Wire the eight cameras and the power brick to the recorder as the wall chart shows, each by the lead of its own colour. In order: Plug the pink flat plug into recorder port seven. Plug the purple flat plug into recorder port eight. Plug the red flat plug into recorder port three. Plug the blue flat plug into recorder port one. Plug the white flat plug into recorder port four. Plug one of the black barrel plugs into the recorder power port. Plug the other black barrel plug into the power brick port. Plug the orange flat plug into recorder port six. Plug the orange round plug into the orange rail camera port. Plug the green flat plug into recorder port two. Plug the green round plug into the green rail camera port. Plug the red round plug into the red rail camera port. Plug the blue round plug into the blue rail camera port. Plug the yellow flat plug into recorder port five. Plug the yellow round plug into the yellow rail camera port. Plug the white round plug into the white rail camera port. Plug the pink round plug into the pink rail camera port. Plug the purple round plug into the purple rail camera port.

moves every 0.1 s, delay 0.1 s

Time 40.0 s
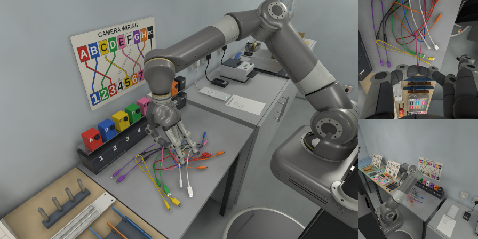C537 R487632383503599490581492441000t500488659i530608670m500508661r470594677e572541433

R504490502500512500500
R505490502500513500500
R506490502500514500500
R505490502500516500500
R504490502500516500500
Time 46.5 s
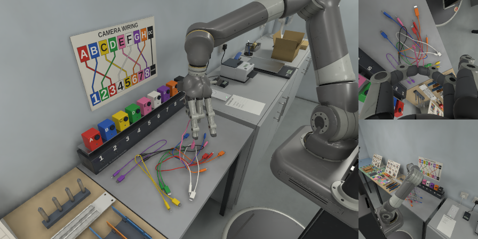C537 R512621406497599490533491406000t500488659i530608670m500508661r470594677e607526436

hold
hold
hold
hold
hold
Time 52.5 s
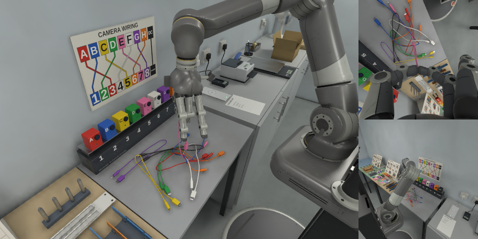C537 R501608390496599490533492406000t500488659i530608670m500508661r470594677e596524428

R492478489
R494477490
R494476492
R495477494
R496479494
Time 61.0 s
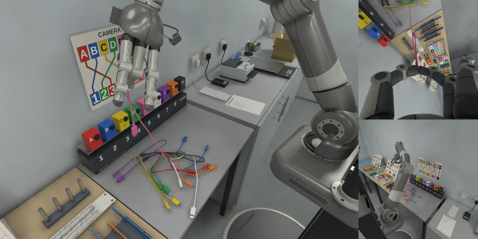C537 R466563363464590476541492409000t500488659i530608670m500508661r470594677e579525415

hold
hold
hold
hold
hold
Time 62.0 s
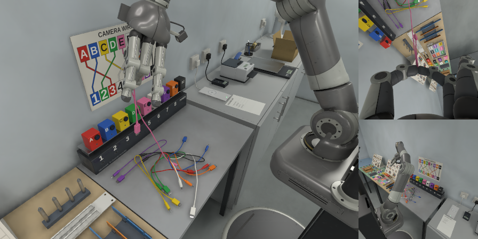C537 R472561367464590476541492409000t500488659i530608670m500508661r470594677e587522418

R527493517
R527493517
R527493518e526496510
R527493518e525498511
R527493519
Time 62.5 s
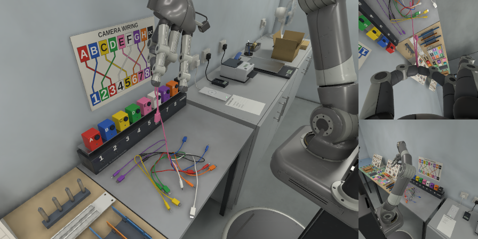C537 R487557376464590476541492409000t500488659i530608670m500508661r470594677e603519423

R527494518
R526495519
R525496521
R525497522
R525497522
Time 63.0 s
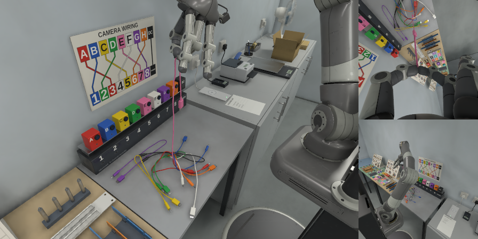C537 R502554389463590476541492409000t500488659i530608670m500508661r470594677e618520429

R524497522
R523498521
R521499519
R515499514
R509499509
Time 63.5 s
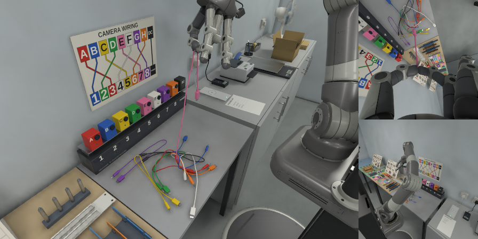C537 R513553398464590475541492409000t500488659i530608670m500508661r470594677e629523435

R504500504
hold
hold
hold
hold
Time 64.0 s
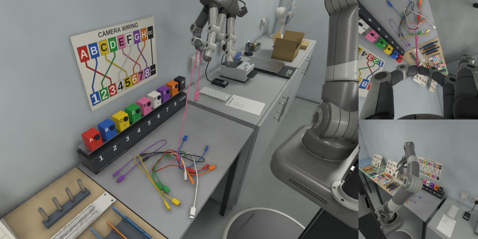C537 R514554399464590476541492409000t500488659i530608670m500508661r470594677e630524435

hold
hold
hold
hold
hold
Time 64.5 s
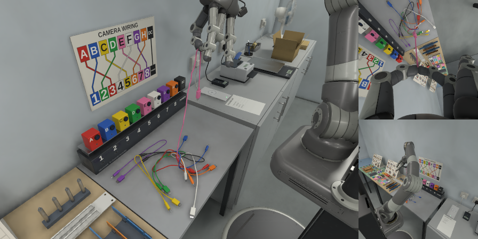C537 R514554399464590476541492409000t500488659i530608670m500508661r470594677e630524435

hold
hold
hold
hold
hold
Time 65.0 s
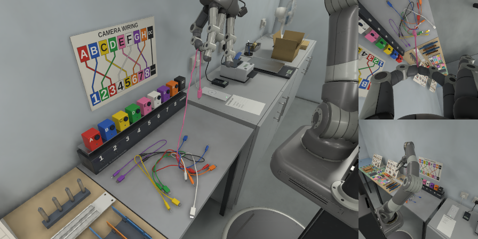C537 R514554399464590476541492409000t500488659i530608670m500508661r470594677e630524435

hold
hold
hold
hold
hold
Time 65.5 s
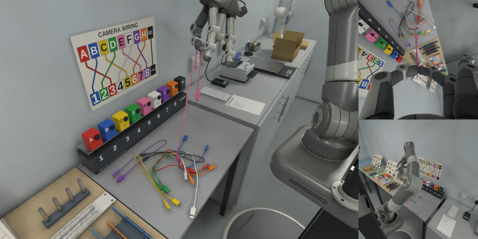C537 R514554399464590476541492409000t500488659i530608670m500508661r470594677e630524435

hold
hold
hold
hold
hold
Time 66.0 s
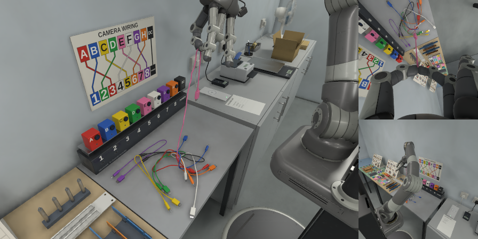C537 R514554399464590476541492409000t500488659i530608670m500508661r470594677e630524435

hold
hold
hold
hold
hold
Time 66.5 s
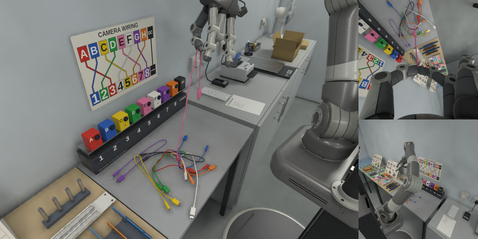C537 R514554399464590476541492409000t500488659i530608670m500508661r470594677e630524435

hold
hold
hold
hold
hold
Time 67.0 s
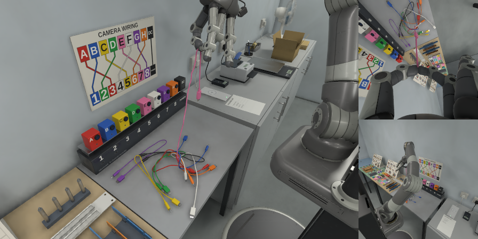C537 R514554399464590476541492409000t500488659i530608670m500508661r470594677e630524435

hold
hold
hold
hold
hold
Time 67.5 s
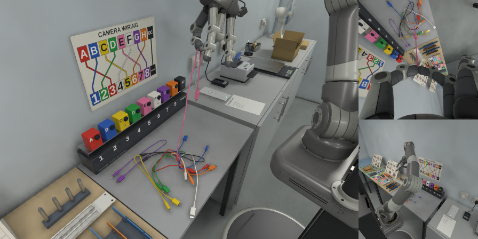C537 R514554399464590476541492409000t500488659i530608670m500508661r470594677e630524435

hold
hold
hold
hold
hold
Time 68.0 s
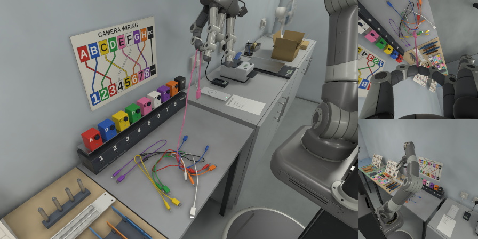C537 R514554399464590476541492409000t500488659i530608670m500508661r470594677e630524435

hold
hold
R497499497
R492499494
R484498489
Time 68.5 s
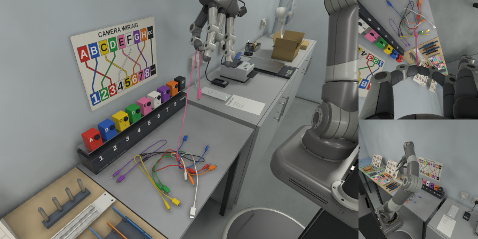C537 R512553398465590476541491409000t500488659i530608670m500508661r470594677e628523434

R478497484
R474498481
R472497480
R471497480
R471497479
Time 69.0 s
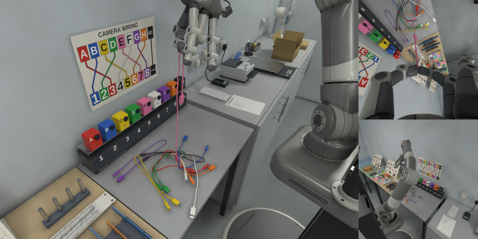C537 R498552388465591476541491409000t500488659i530608670m500508661r470594677e613519427

R471498479
R471498479
R471499479
R472501479
R472502479
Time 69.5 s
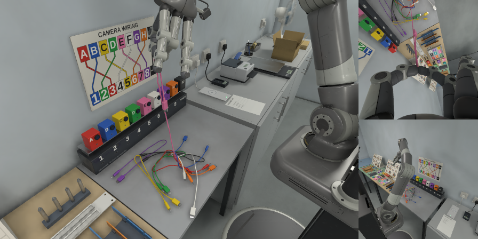C537 R480552374465591476541491409000t500488659i530608670m500508661r470594677e596519419

R471502479
R471502479
R471503479
R473503480
R476502483
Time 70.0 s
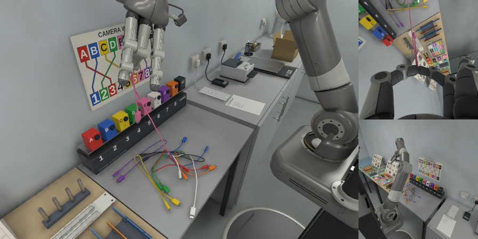C537 R466553364465591476541491409000t500488659i530608670m500508661r470594677e578523411

R483501488500500501500
R490500493
R496500497
hold
hold
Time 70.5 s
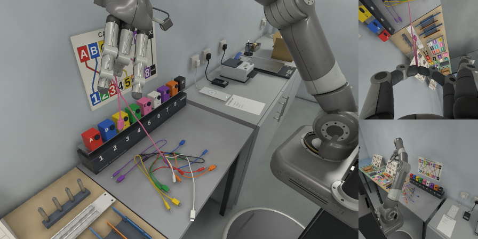C537 R461554360465590476541492409000t500488659i530608670m500508661r470594677e572526408

hold
hold
hold
hold
hold
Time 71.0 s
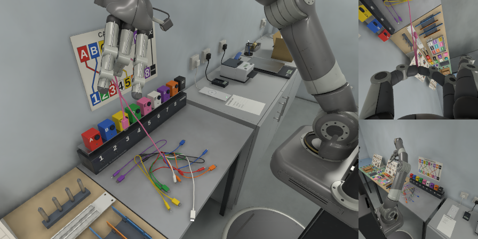C537 R461554360465590476541492409000t500488659i530608670m500508661r470594677e573526408

hold
hold
hold
hold
R502496502
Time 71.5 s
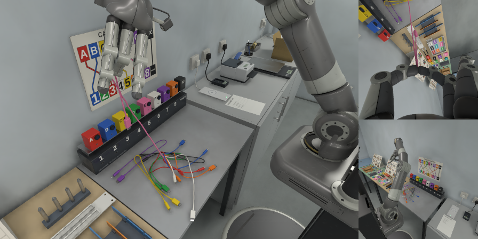C537 R461554360465590476541492409000t500488659i530608670m500508661r470594677e573526408

R505493504
R508489506e504498503
R510487507
R510486508
R511484508
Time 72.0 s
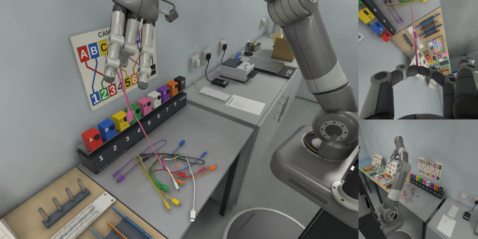C537 R465548363464590476541492409000t500488659i530608670m500508661r470594677e576524409

R512483509
R512484510
R512484509
R512484508
R511485508
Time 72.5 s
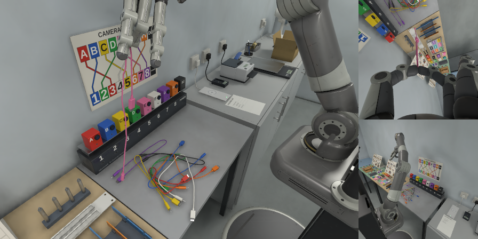C537 R471539368464590476541492409000t500488659i530608670m500508661r470594677e581521409

R510486508
R508490506
R506493504
R503496502
hold
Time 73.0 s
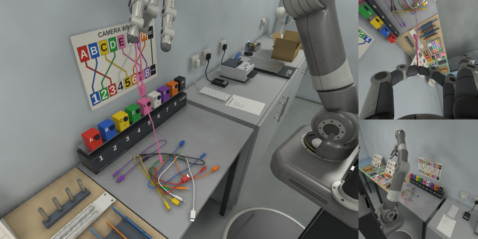C537 R475534371464590476541492409000t500488659i530608670m500508661r470594677e584519408

hold
hold
hold
hold
hold
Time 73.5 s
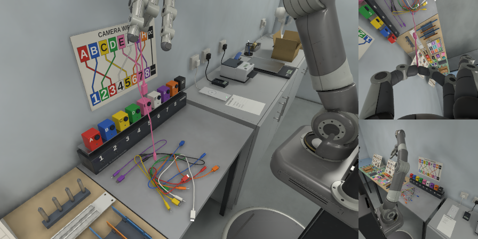C537 R475534371465590476541492409000t500488659i530608670m500508661r470594677e584519408

hold
hold
hold
hold
hold
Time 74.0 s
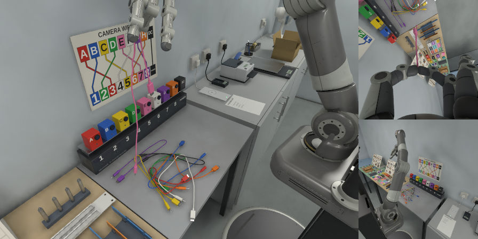C537 R475534371465590476541492409000t500488659i530608670m500508661r470594677e584519408

hold
hold
hold
hold
hold
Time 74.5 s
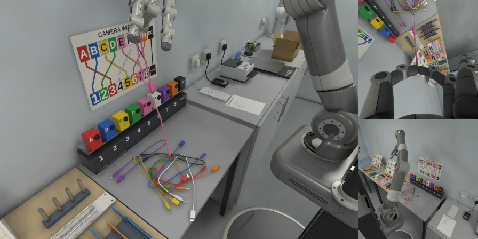C537 R475534371465590476541492409000t500488659i530608670m500508661r470594677e584519408

hold
hold
hold
hold
hold
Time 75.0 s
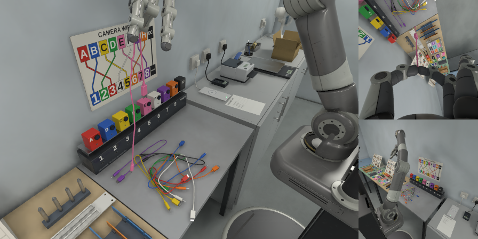C537 R475534371465590476541492409000t500488659i530608670m500508661r470594677e584519408

hold
hold
hold
hold
hold
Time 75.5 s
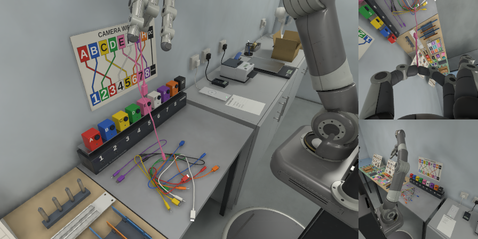C537 R475534371465590476541492409000t500488659i530608670m500508661r470594677e584519408

hold
hold
hold
hold
hold
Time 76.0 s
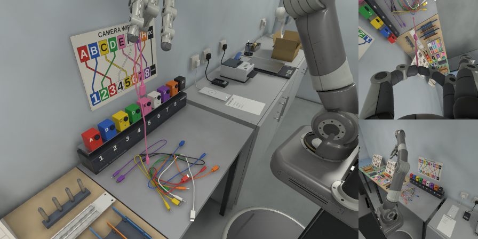C537 R475534371465590476541492409000t500488659i530608670m500508661r470594677e584519408

hold
hold
hold
hold
hold
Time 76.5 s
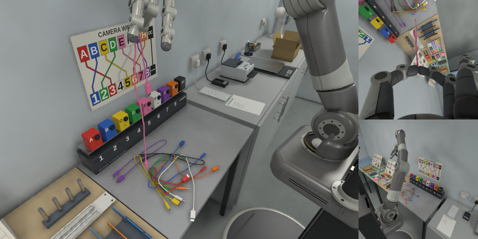C537 R475534371465590476541492409000t500488659i530608670m500508661r470594677e584519408

hold
hold
hold
hold
hold
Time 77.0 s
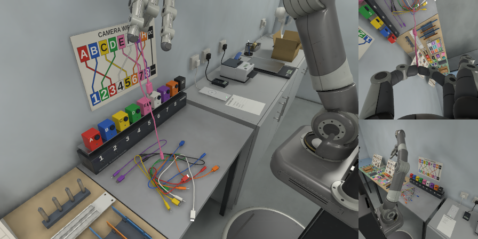C537 R475534371465590476541492409000t500488659i530608670m500508661r470594677e584519408

hold
hold
hold
hold
hold
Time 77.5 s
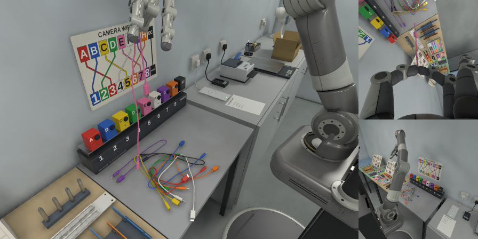C537 R475534371465590476541492409000t500488659i530608670m500508661r470594677e584519408

hold
hold
hold
hold
hold
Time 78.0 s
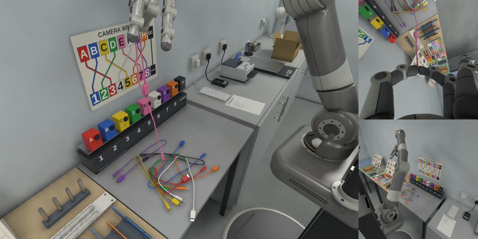C537 R475534371465590476541492409000t500488659i530608670m500508661r470594677e584519408

hold
hold
hold
hold
hold
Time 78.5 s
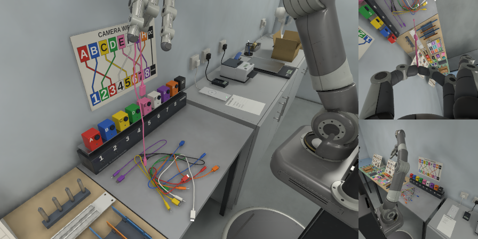C537 R475534371465590476541492409000t500488659i530608670m500508661r470594677e584519408

hold
hold
hold
hold
hold
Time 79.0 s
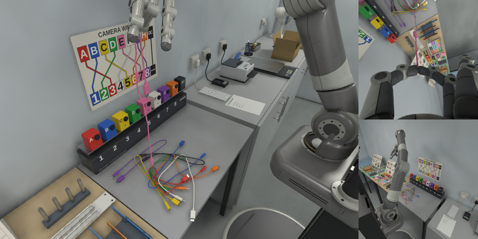C537 R475534371465590476541492409000t500488659i530608670m500508661r470594677e584519408

hold
hold
hold
hold
hold
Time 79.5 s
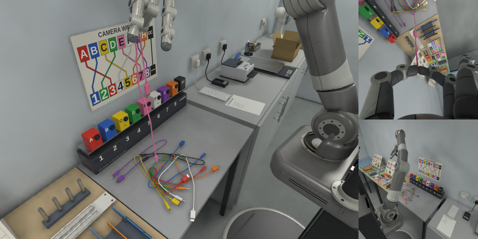C537 R475534371465590476541492409000t500488659i530608670m500508661r470594677e584519408

hold
hold
hold
hold
hold
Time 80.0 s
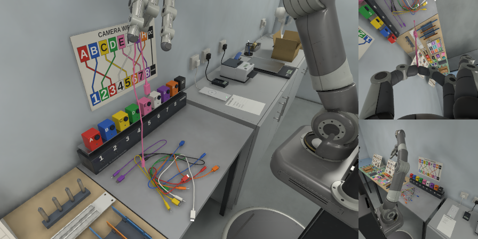C537 R475534371465590476541492409000t500488659i530608670m500508661r470594677e584519408

hold
hold
hold
hold
hold
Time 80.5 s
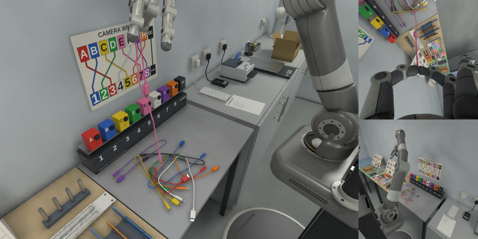C537 R475534371465590476541492409000t500488659i530608670m500508661r470594677e584519408

hold
hold
hold
hold
hold
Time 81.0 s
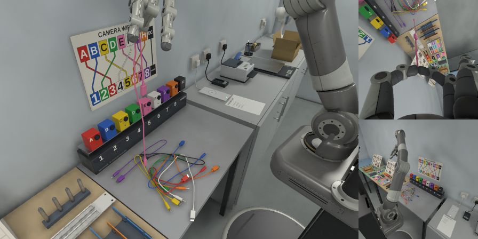C537 R475534371465590476541492409000t500488659i530608670m500508661r470594677e584519408

hold
hold
hold
hold
hold
